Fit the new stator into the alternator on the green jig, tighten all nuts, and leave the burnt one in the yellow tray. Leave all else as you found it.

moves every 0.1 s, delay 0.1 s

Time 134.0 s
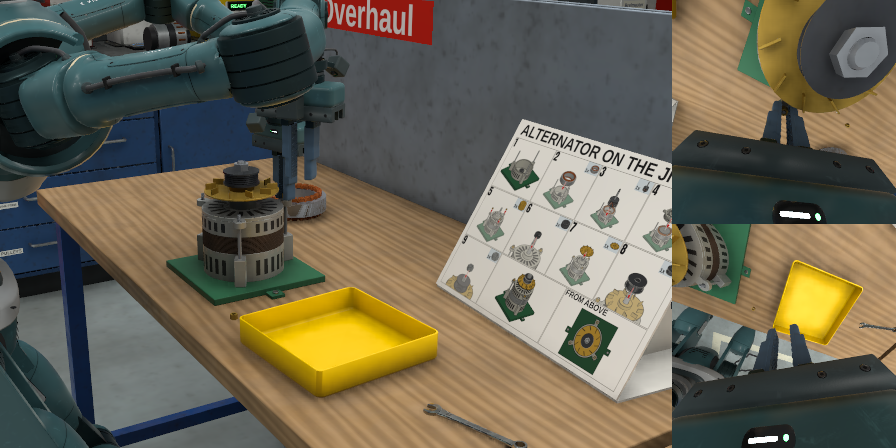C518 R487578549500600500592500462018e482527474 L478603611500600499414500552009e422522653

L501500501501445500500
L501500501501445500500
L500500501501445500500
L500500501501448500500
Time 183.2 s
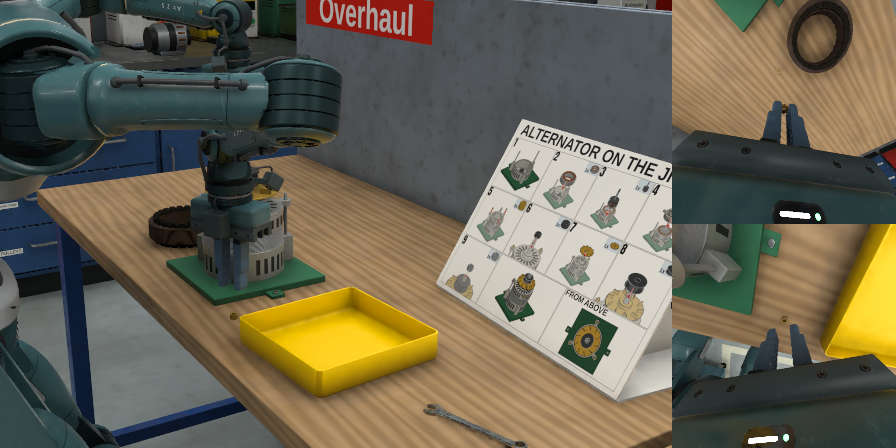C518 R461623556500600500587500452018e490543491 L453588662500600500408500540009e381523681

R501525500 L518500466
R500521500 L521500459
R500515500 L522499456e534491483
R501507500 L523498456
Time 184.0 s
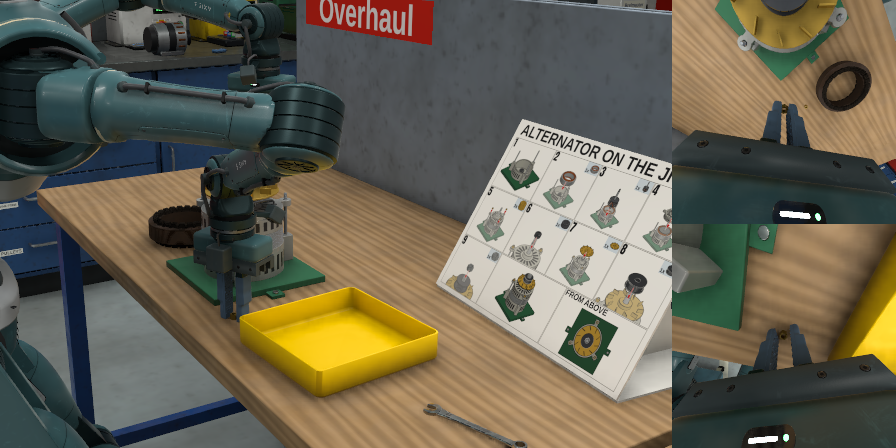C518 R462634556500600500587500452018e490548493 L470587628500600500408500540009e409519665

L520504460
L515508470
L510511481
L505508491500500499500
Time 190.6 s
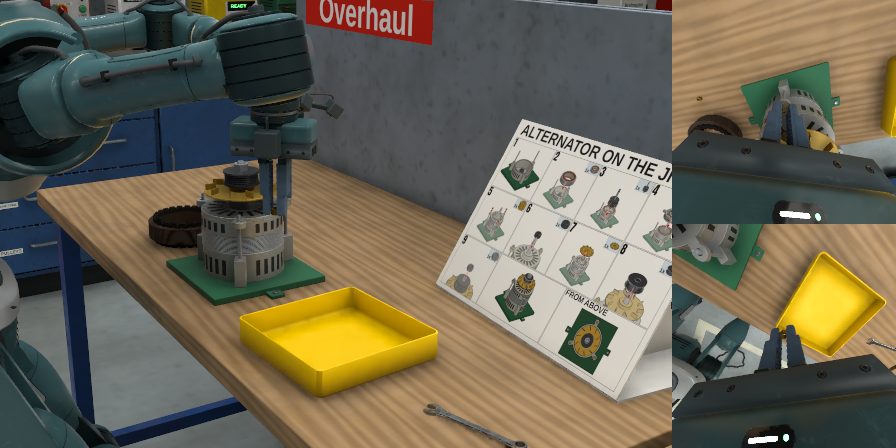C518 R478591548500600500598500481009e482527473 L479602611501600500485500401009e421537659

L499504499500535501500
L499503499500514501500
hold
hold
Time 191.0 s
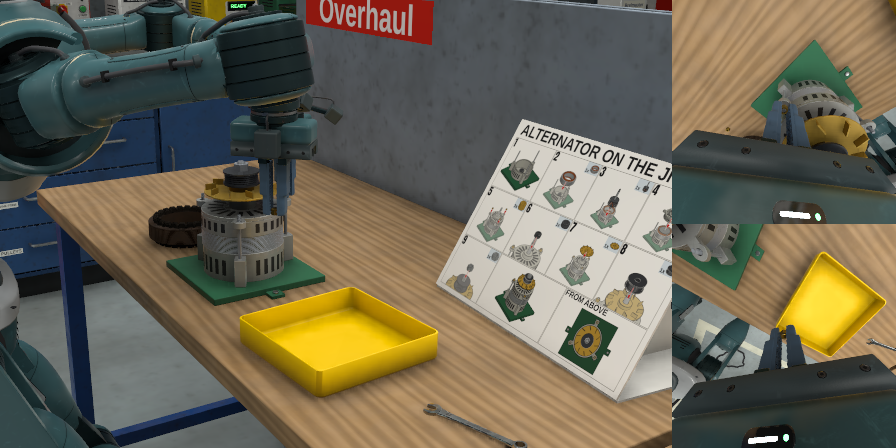C518 R478591548500600500598500481009e482527473 L479602611501600500456500410009e421538659

L499503499500502501510
L499503499500502501505
hold
L500501500500500500500
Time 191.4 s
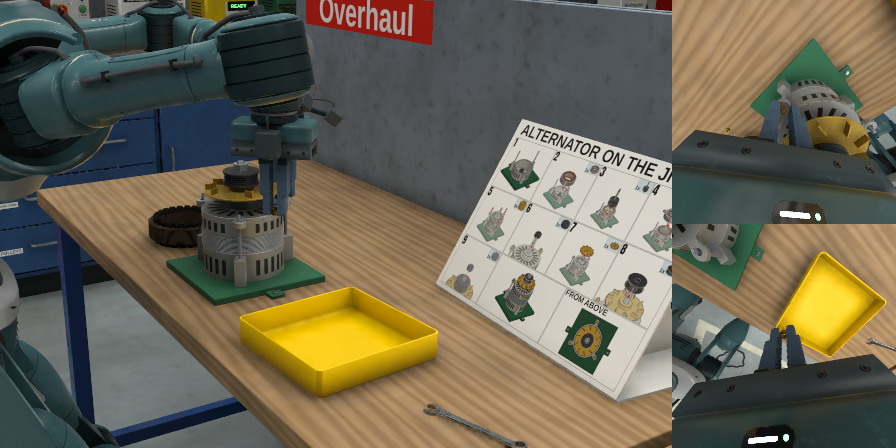C518 R478591548500600500598500481009e481527473 L478603611500600500455500411014e421538659

L500500500500496500500
L500500500500478500500
L500500500500458500500e500494499
L500500500500447500500
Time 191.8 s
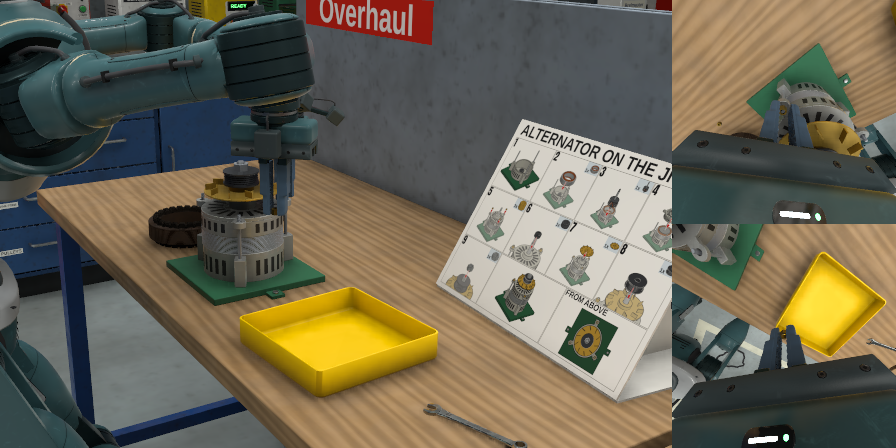C518 R478591548500600500598500481009e481527473 L478603611500600500485500401014e421537658

L500499500500445499500
L500500500500445500500
L500500500500445500500
L500500500501445500500
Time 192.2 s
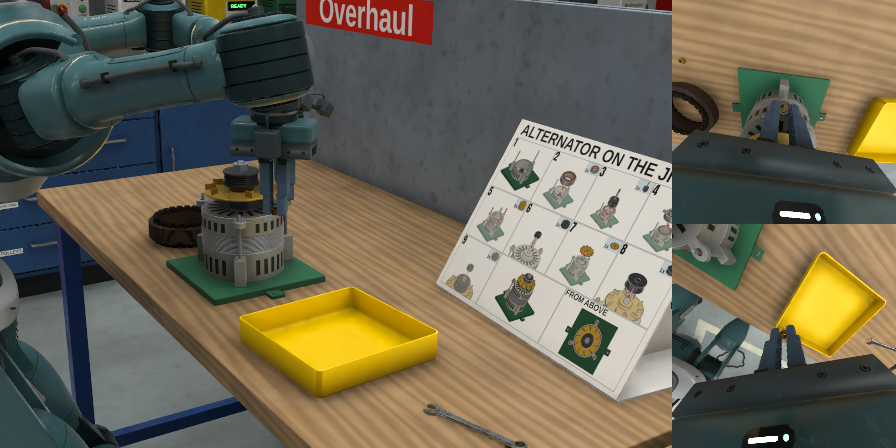C518 R478590548500600500598500481009e481527473 L478603611500600500561500421014e421536658

L500500500501445500500
L500500500500445500500
L500500500500445500500e500494499
L500500500500445500500
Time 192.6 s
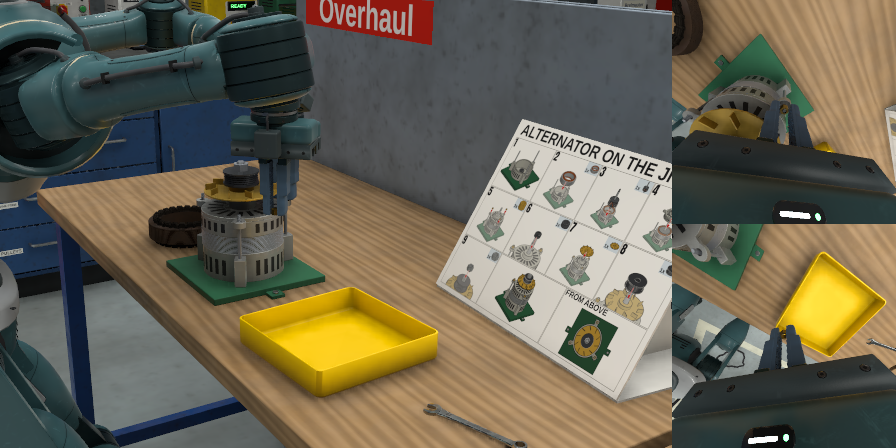C518 R478590548500600500598500481009e481527473 L478603611500600500599500489014e421535658

L500500499500445499500
L499500499500445500500
L499500500500445500500
L500500500501445500500
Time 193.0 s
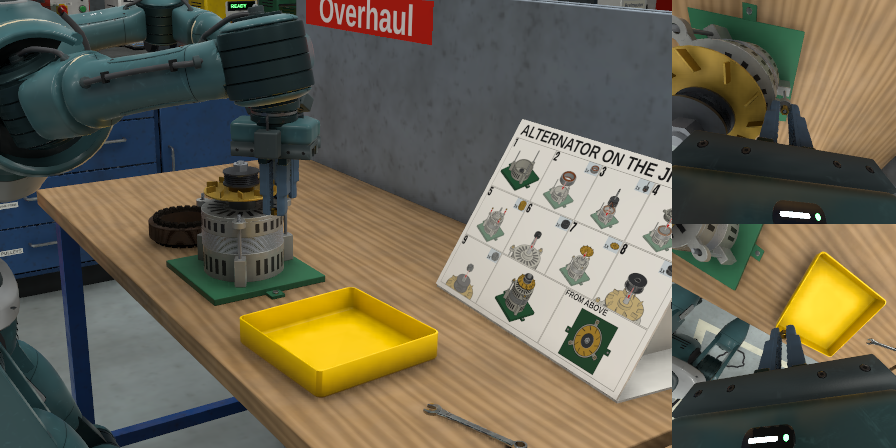C518 R478591548500600500598500481009e481527473 L478603611500600500577500564014e421533658

L500500500501445500500e501492497
L500500500500445500500
L500500500500445500500
L501500500500445500500
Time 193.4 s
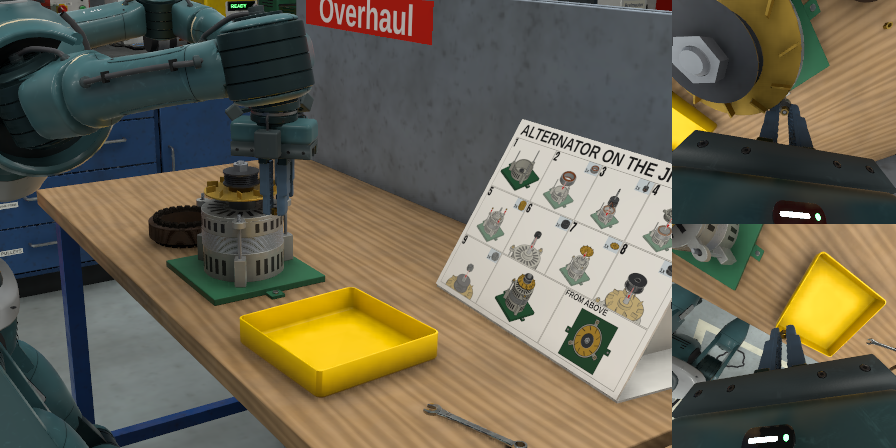C518 R478591548500600500598500481009e481527473 L478603611500600499507501600014e421531657

L501500500501445500500
L500500500501445500500
L500500500500445500500
L500500500500445500500e500491497
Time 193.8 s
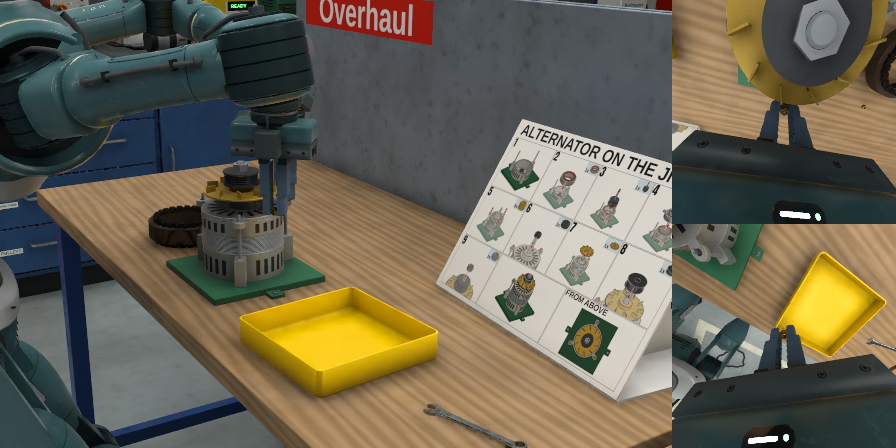C518 R478591548500600500598500481009e481527473 L478603611500600500433500574014e422529656

L500500501501445500500
L500500500501445500500
L500500500500449499500
L499501500500468500500
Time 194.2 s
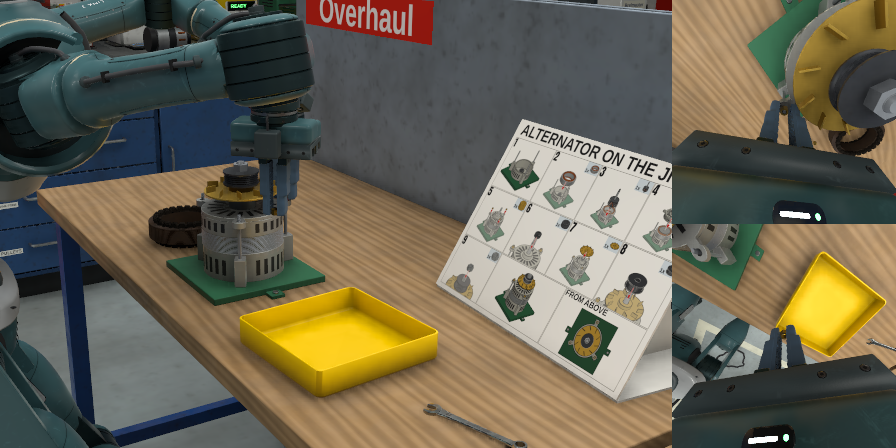C518 R478591548500600500598500481009e481527473 L478603611500600500400500505014e422525655

L500501500500487500500
hold
L500501500
hold
hold
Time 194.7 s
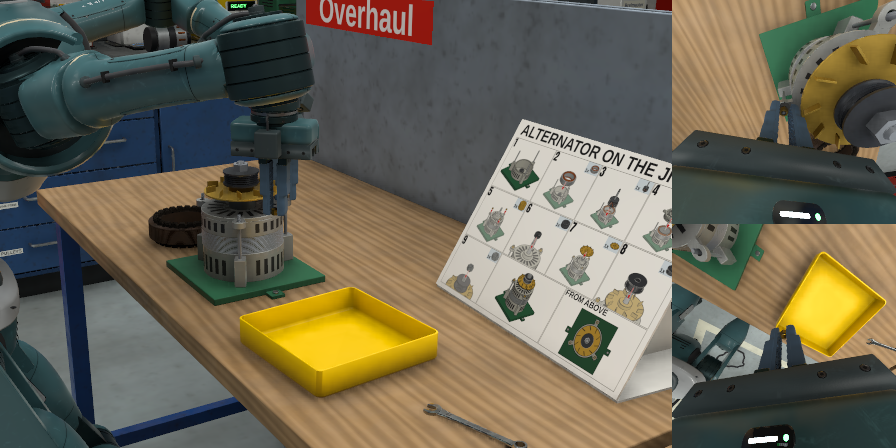C518 R478591548500600500598500481009e481527473 L478603611500600500400500494014e422525655

L500500500500500500486
hold
hold
hold
L500500500500504500500
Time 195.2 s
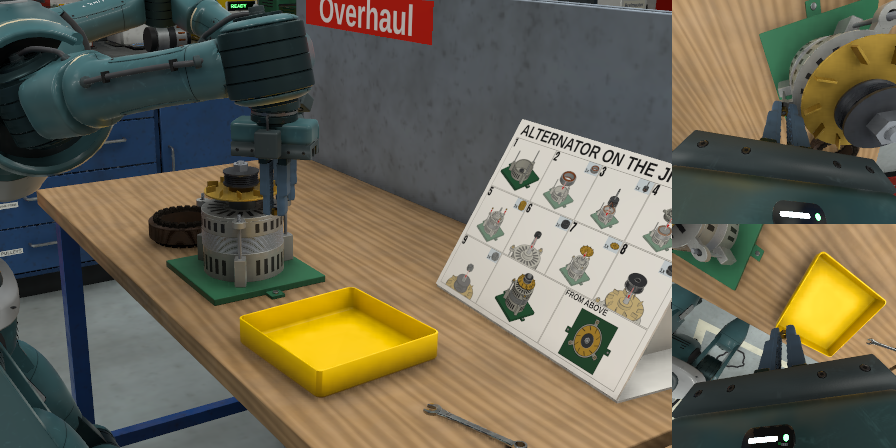C518 R478591548500600500598500481009e481527473 L478603611500600500400500494009e422525655

L500500500500523500500
L500500500500543501500
L500500500500553501500
L500500500500555500500
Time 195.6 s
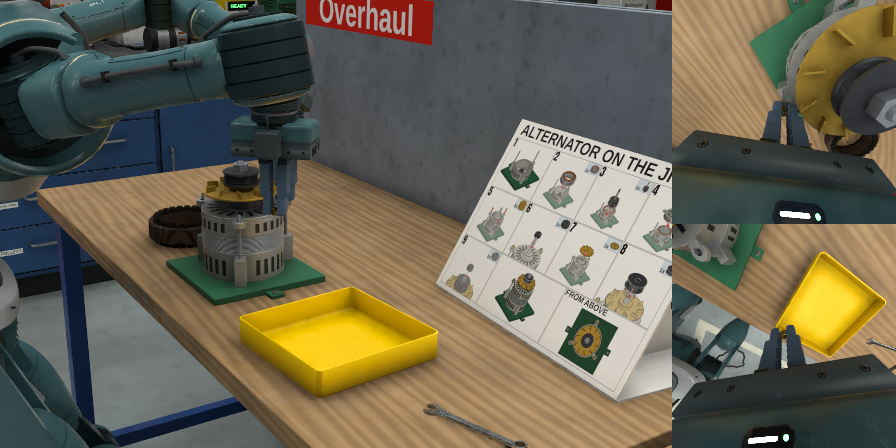C518 R478591548500600500598500481009e481527473 L478603611500600500406500535009e422527656

L500500500500555500500
L500500500500555501500
L500500500500555501500e500503501
L500500500500555500500
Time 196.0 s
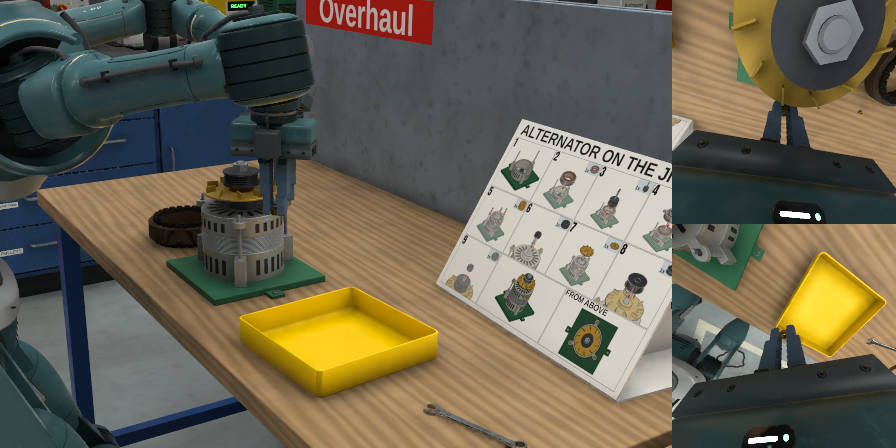C518 R478591548500600500598500481009e481527473 L478603611500600500460500592009e421530657

L500500499500555500500
L500500499500555501500
L500500499500555501500
R500500500 L500500499500555500500
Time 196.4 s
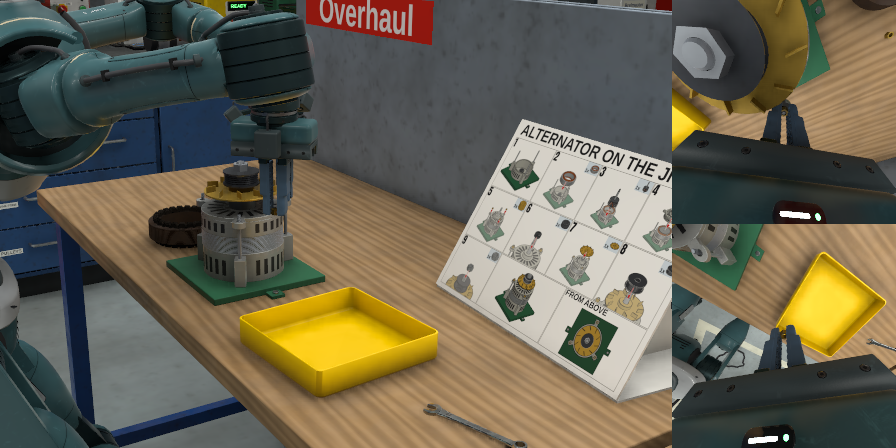C518 R478591548500600500598500481009e482527473 L478603611500600500538500592009e421532657

L500500499500555500500
L500500499500555501500
L500500499499556501500e500502500
L500500499499556500500
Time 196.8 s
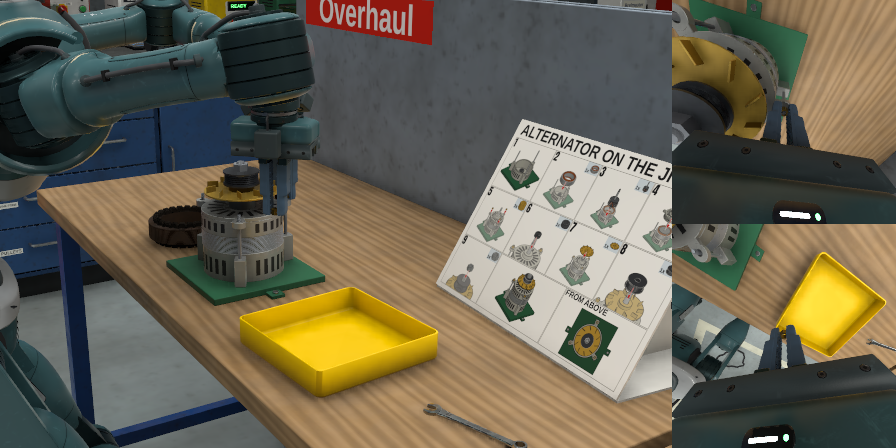C518 R478591548500600500598500481009e482527473 L478603611500600500593500536009e421534658

L500500499500555500500
L500500498500555501500
L500500498500556501500
L499500498500556501500
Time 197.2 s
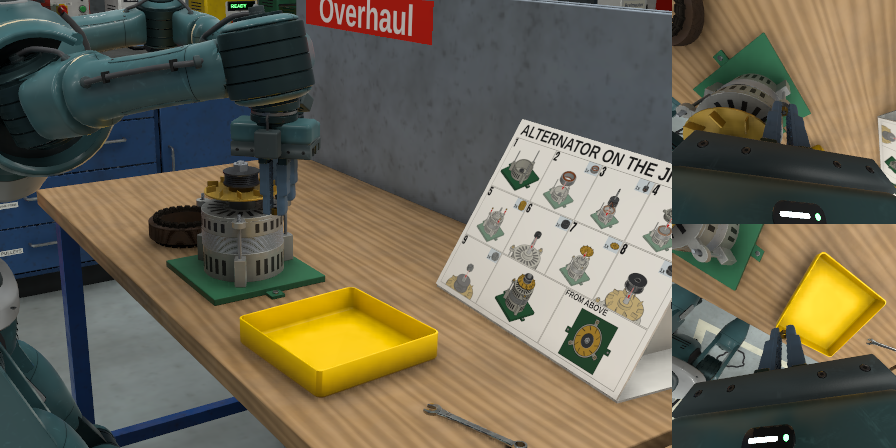C518 R478591548500600500598500481009e482527473 L479603611500600500591500458009e421536658

L499500499500555501500
L499500499500555501500e500501500
L499500499500555501500
L499500499500555501500
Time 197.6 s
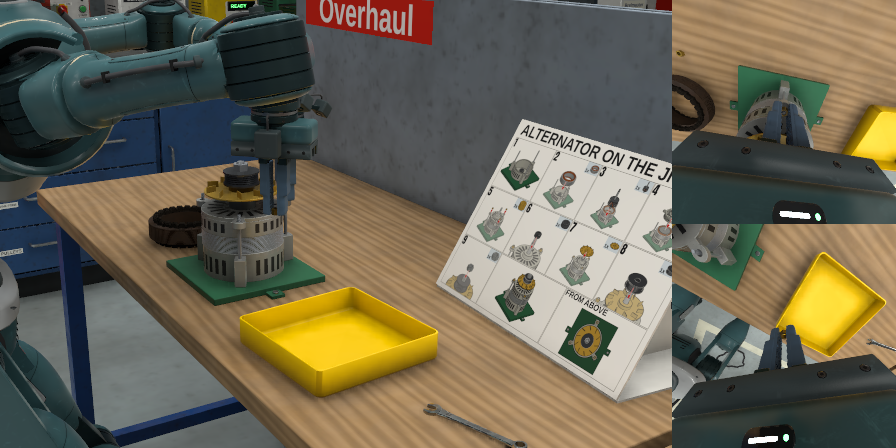C518 R478591548500600500598500481009e482527473 L479603611500600500532500405009e421537658

L499500499500555501500
L499500499500552501500
L499500499500533501500
hold
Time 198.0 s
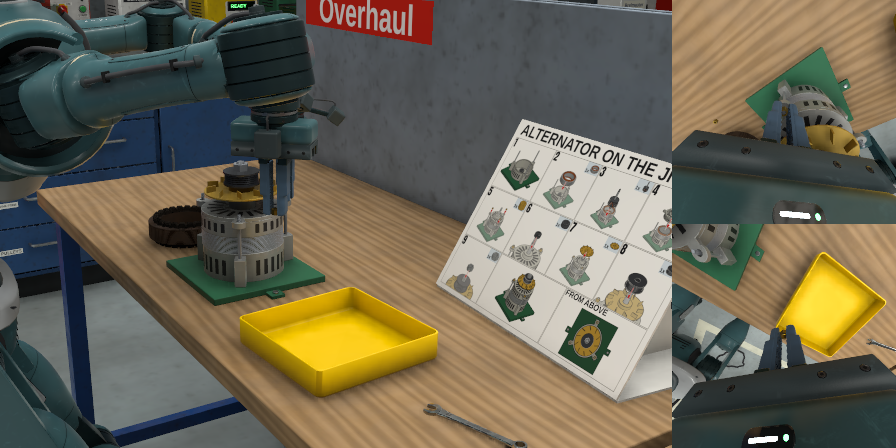C518 R478591548500600500598500481009e482527473 L479603611500600500459500409009e421539659

L499500499500502500500
hold
hold
hold
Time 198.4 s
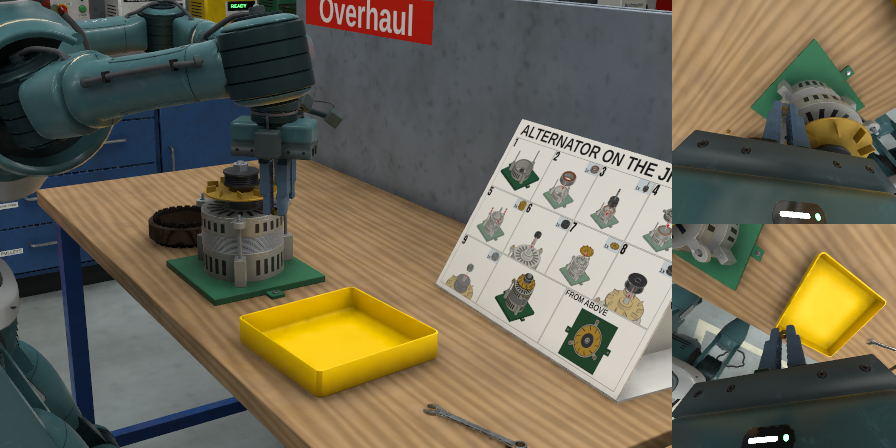C518 R478591548500600500598500481009e482527473 L479603611500600500454500411009e421539659

L499500499500500501510
L499500499500500501505
L499500499500499500500
hold
L500500501500495500500
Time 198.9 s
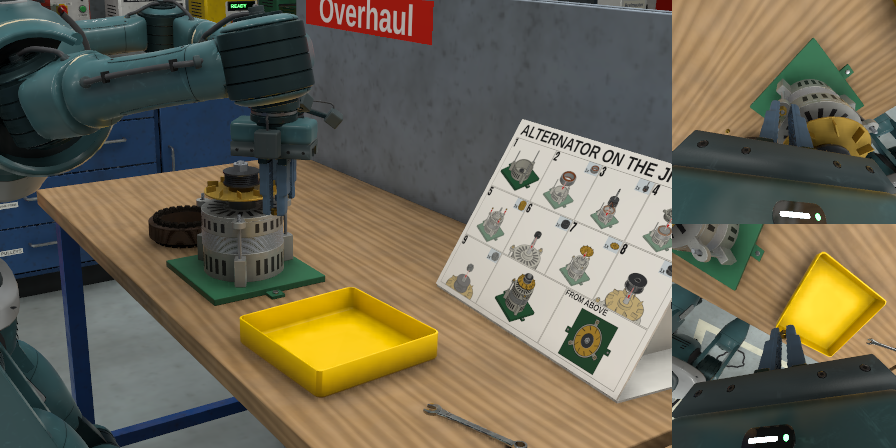C518 R478591548500600500598500481009e482527473 L478603610500600500455500411014e421539659

L500500501500476500500e501497499
L500500500500456500500
L500500500500446500500
L500500500500445500500
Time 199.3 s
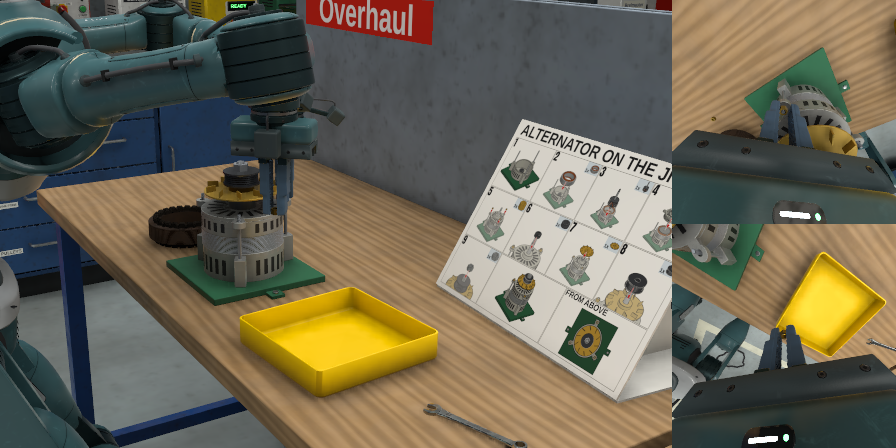C518 R478591548500600500598500481009e482527473 L478603611500600500496500400014e421538659

L500500500500445500500e500494499
L500500500501445500500
L500500500501445500500
L500500500500445500500
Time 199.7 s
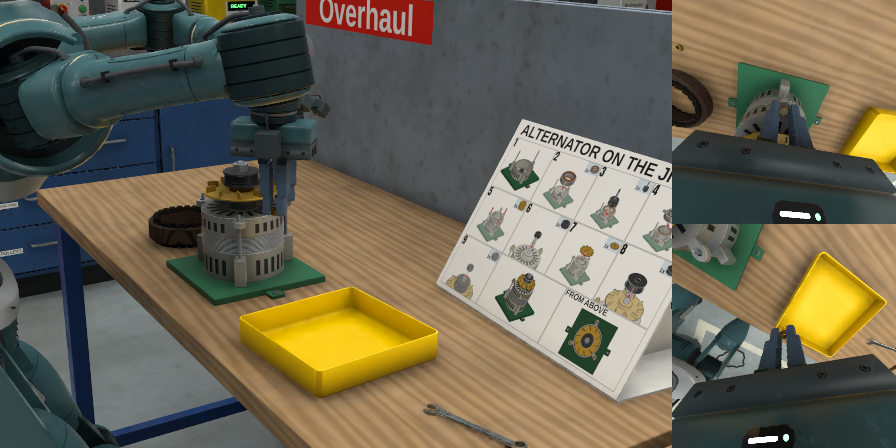C518 R478591548500600500598500481009e482527473 L478603611500600500570500428014e421536658

L500500500500445499500
L500500500500445499500
L500500500500445500500
L500500500500445500500
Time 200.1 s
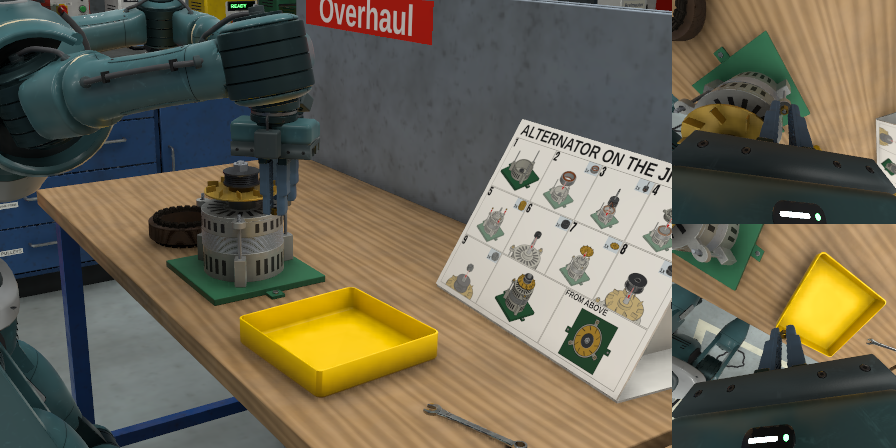C518 R478591548500600500598500481009e482527473 L478603611500600500600500501014e421535658

L500500500500445500500e501494498
L500500500500445500500
L500500500501445500500
L500500500501445500500
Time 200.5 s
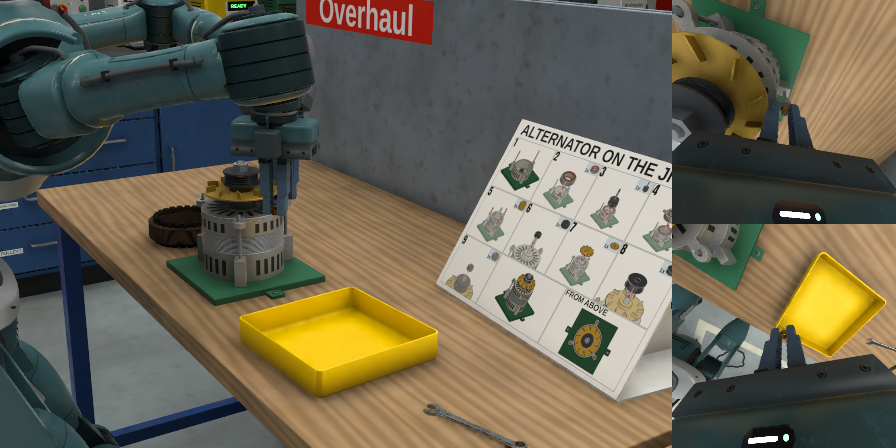C518 R478591548500600500598500481009e482527473 L478603611500600500569500572014e421533657

L500500500500445500500
L500500500500445500500e500493498
L500500501500445500500
L500500500501445500500
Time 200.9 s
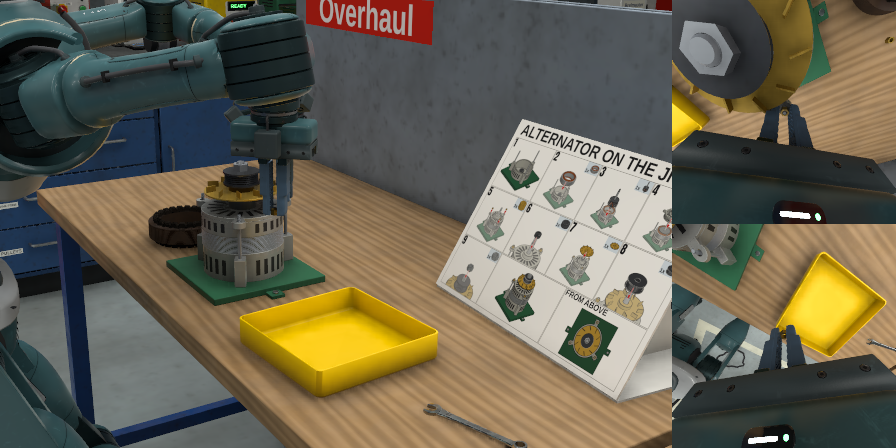C518 R478591548500600500598500481009e482527473 L478603611500600500495500600014e421530657

L500500500501445500500
L500500500500445499500
L500500500500445499500
L500500500500445500500
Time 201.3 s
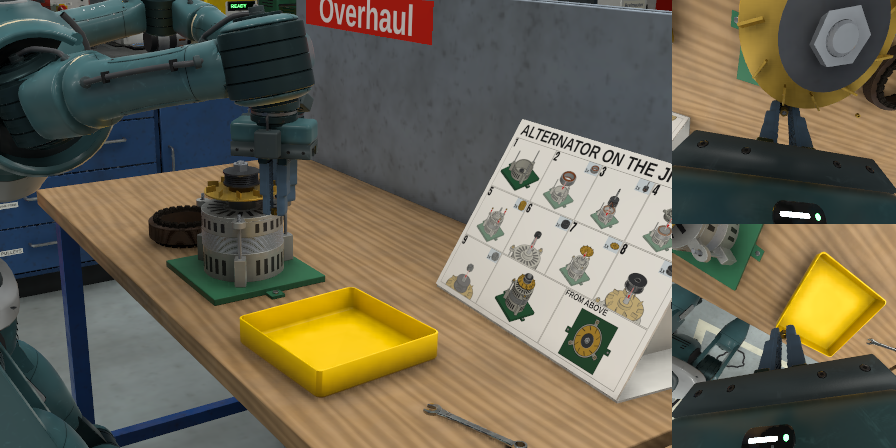C518 R478591548500600500598500481009e482527473 L478603611500600500425500566014e421528656

L500500500500445500500e502491495
L500500500500450500500
L500500500500470500500
L500500500500489500500
